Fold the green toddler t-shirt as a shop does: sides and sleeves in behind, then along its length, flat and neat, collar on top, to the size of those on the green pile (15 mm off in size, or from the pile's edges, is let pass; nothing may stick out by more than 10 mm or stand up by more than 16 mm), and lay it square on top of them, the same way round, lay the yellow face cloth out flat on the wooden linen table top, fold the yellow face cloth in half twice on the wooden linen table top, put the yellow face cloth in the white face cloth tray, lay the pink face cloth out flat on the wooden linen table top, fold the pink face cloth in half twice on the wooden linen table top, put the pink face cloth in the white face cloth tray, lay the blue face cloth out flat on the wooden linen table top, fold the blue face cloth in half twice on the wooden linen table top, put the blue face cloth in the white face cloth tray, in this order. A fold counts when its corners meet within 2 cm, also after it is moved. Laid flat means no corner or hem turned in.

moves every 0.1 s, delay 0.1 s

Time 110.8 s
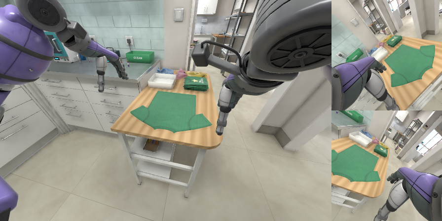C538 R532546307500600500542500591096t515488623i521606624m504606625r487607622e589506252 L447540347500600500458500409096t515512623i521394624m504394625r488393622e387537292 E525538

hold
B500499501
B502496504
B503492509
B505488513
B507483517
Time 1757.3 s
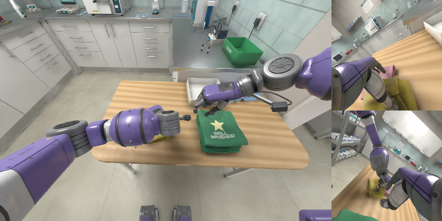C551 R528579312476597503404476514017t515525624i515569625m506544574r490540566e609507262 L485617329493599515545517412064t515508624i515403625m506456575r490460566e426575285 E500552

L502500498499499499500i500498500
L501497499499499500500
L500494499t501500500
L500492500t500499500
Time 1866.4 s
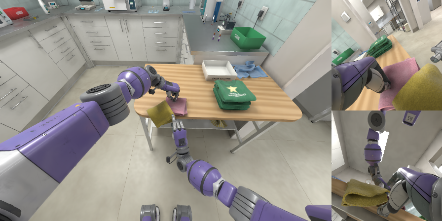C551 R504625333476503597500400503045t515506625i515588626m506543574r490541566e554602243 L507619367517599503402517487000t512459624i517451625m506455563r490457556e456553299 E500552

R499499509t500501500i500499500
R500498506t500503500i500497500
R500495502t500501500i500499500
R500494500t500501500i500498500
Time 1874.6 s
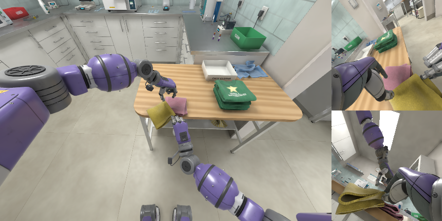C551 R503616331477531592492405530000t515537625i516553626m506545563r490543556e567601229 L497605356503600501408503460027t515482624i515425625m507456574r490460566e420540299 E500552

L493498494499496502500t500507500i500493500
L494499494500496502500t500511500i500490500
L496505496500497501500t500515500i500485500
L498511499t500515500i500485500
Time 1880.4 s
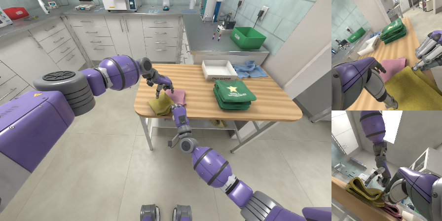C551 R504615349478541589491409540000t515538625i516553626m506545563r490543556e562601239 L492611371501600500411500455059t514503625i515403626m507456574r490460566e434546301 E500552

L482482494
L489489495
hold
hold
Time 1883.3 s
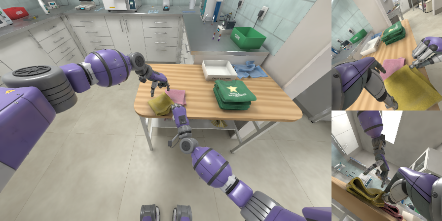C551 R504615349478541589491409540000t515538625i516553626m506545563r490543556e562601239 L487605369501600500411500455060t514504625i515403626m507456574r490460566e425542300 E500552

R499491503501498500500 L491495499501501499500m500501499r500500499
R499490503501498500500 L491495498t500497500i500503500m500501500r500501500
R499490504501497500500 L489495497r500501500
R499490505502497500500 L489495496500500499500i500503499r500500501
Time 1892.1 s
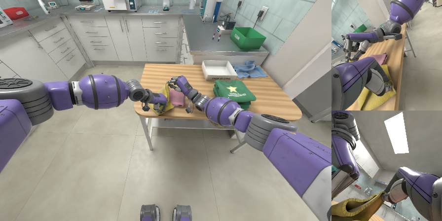C551 R500599380431538562472407526000t515538625i516553626m506545563r490543556e567570287 L488621348502600501417502444000t516462623i516443624m507456563r490458556e411545294 E500552

Lt500496499i500504499
hold
Lt500498499i500503499m500500501r500500501
L498501500t500502500i500500501m500502503r500502504
L497501499t499507501i499495501m499500506r500504507
L497501499t500508502i499494501m499501506r500502507
L498501499t500510502i499492501m500500505r500501506
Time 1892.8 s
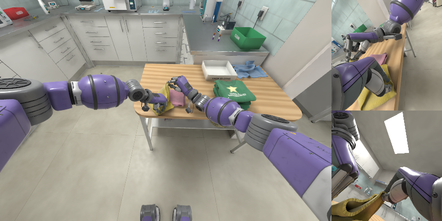C551 R499599380431538562472407526000t515538625i516553626m506545563r490543556e567570287 L487621347501600501417502444002t515465623i516440625m506456567r490460561e411545294 E500552

L498501499t500509502i499493501m500500502r500500504
L498501499t500510501i499493501m500500502
L498501499t500509500i499494500m500500502
L498501499t500510500i500493500m500500502
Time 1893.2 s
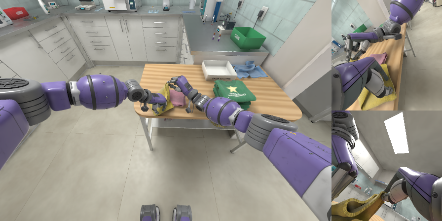C551 R499599380431538562472407526000t515538625i516553626m506545563r490543556e567570287 L486621347501600501417502444012t515472624i515433626m506457571r490460566e410545293 E500552

L498501499t500509501m500500502
L498501499t500508501m500500502
Lt501503501i500499500
Lt501495499i501505499m500500499r500500499
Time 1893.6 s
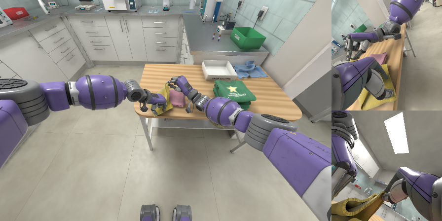C551 R499599380431538562472407526000t515538625i516553626m506545563r490543556e567570287 L486621347501600501417502444019t515477624i515429625m507457574r490460566e409545293 E500552

Lt501490498i501510498m500500497r500500497
Lt501488498i501511498
Lm500500497r500500497
L500500500t500496499m500500497r500500497
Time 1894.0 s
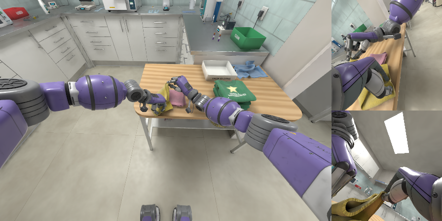C551 R500599380431538562472407526000t515538625i516553626m506545563r490543556e567570287 L486621347501600501417502444005t516467623i516438624m507457571r490460563e409545293 E500552

Lt500500501i500500501m500500497
Lt499502501i499498501m500500497r500500497
Lr500499498
Lm500499500r500499500
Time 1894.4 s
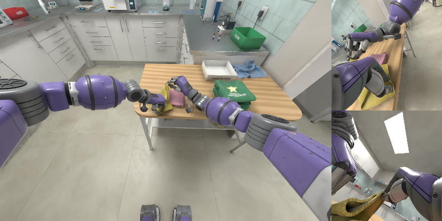C551 R500599380431538562472407526000t515538625i516553626m506545563r490543556e567570287 L486621347501600501417502444004t515466623i516438624m507457567r490460560e409545293 E500552

Lt500502501m500500501r500499502
R500500500500499500500 L500499500i500499501m500500503
R500500500500498500500 L500494500t500502501r500500503
R501500500500496499500 L500489500m500500503
R501500500500495499500 L500487500i500501500r500501502
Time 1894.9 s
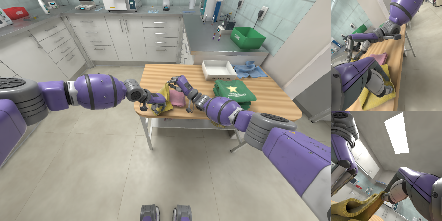C551 R500599380430538560471408525000t515538625i516553626m506545563r490543556e566569287 L486619346501600501417502444007t515468624i516436625m507457570r490459563e408544293 E500552

R501500501500495499500 L501488500501500501500m499500502
R500500501499495500500 L505491500504501502500t500501500i499499500m499500502r500500502
R501500501499495500500 L509494501507502504500t500503500i499497500m500500502r500500502
R500500500500495499500 L510496500509502505500t500504500m500500502r500500502
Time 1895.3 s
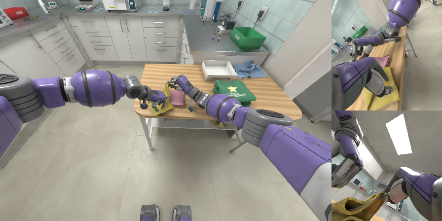C551 R500599380426539555469408524000t515538625i516553626m506545563r490543556e563567290 L487615347499600506416502445009t515470624i515436625m506457572r490459565e409542293 E500552

R501500501500495499500 L510497500510502505500t500502500i500499500m500500502
R500500501500495499500 L510497500510502504500
R500500501500495499500 L510497500510502504500t500498500i500501500
R500500501500495500500 L509496500509502505500t501494499i501505499m500500499r500500499
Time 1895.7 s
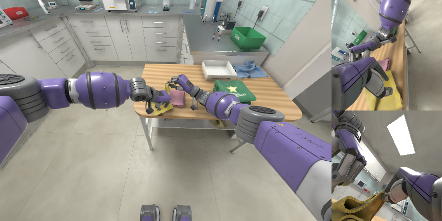C551 R500599380423540550466408521000t515538625i516553626m506545563r490543556e559566291 L490614347493598519415504448011t515472624i515435625m506457574r490460566e410543294 E500552

R501500500499496500500 L510497500509502505500t500498500i500502500m500499500r500500501
L510497501510502505500t500497499i500503499r500501500
R501500500 L510497500510502504500t499502500i499499500m500500501r500500501
L510497500510502505500t500499500i500501500
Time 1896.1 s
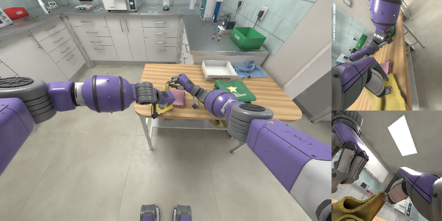C551 R500599380421540546465409521000t515538625i516553626m506545563r490543556e553566293 L494612348487594532413505451006t515468624i516438625m506456574r490460566e412545295 E500552

L509499501508502504500t501496499i501504499m500500499r500500499
L508502503505501503500t501491498i501509498m500500497r500500497e509502504
L506505505t500502501i500498501m500500499r500500499e509501504
L505507506t499502501i499497501m500500501r500500501
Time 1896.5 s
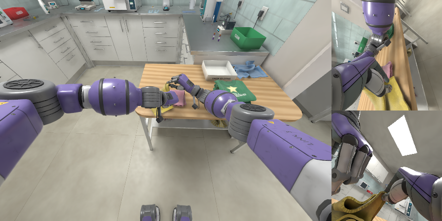C551 R500599379421540546465409521000t515538625i516553626m506545563r490543556e554566293 L498612349483590541412505453000t516463623i516443624m506456573r490460564e416547296 E500552

L505507505t499505501
L504505503
hold
hold
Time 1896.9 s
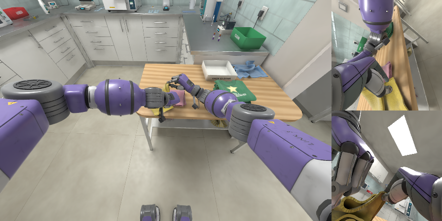C551 R500599380421540546465409521000t515538625i516553626m506545563r490543556e554566293 L499614351483590541412505453006t515468624i516439625m506456574r490460566e419548296 E500552

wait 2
L500501505501503497500
L501503510502507494500i500499501
L501505512503509493500
L501505512503508494500i500499500
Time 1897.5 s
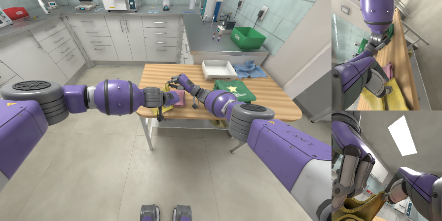C551 R500599380421540546465409521000t515538625i516553626m506545563r490543556e554566293 L500615353490590543410511458006t515468624i515438626m506456574r490460566e417549296 E500552

L501505508502505496500
L501504503
L501505500
L500505500
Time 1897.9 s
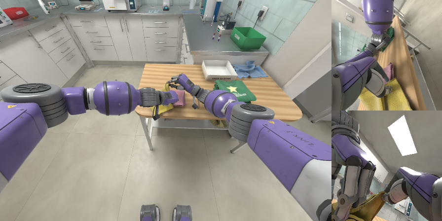C551 R500599380421540546465409521000t515538625i516553626m506545563r490543556e554566293 L501616356497589546408516464006t515468624i516438625m506456574r490460566e417550295 E500552

L500505500
L500504500
L500503500t500498500i500502500
Lt501494498i501507498m500500498r500500498
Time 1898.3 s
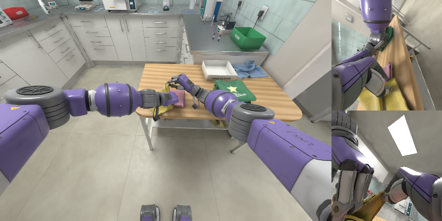C551 R500599380421540546465409521000t515538625i516553626m506545563r490543556e554566293 L501618356497589546408516464006t515468624i516438625m506456574r490460566e418551295 E500552

Lt501492498i501509498m500500497r500500497
Lt501494499i501505499m500500497
Lt500498500i500501500m500500497r500500497
L500500500t500501501i500498501m500500497r500500497
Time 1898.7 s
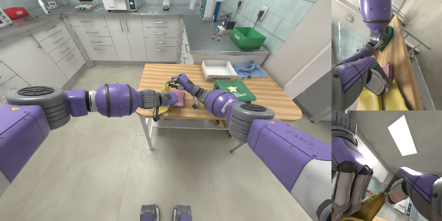C551 R500599380421540546465409521000t515538625i516553626m506545563r490543556e554566293 L501619356497589546408516464000t516462622i517445624m506456571r490460563e418552295 E500552

Lt500502501m500500497
L500501500r500499499
L500502500m500500501r500499501
Li499499500
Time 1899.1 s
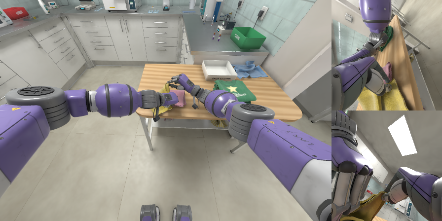C551 R500599380421540546465409521000t515538625i516553626m506545563r490543556e554566293 L501619356497589546408516464000t516463623i517443625m507456568r490459560e418552295 E500552

Lt499501500m500500502r500500502
L500501500m500500502r500501502
Lt500502501
L500502500i500499501m500500502r500500502
hold
